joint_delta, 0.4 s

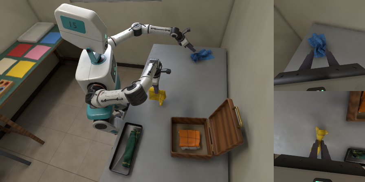R joints 120 24 -114 106 114 -73 90, 411 -82 137, 0 0 -100, -30 -95 0, 12. L joints 93 35 -101 54 76 -49 35, 770 349 123, 64 9 -76, 13 -99 0, 49. Torso joints 311. Base. Camera 380 -800 1052, -9 63 -77, 99 -3 -15

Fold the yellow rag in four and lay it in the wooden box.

R506513510483510476459495 B500500500
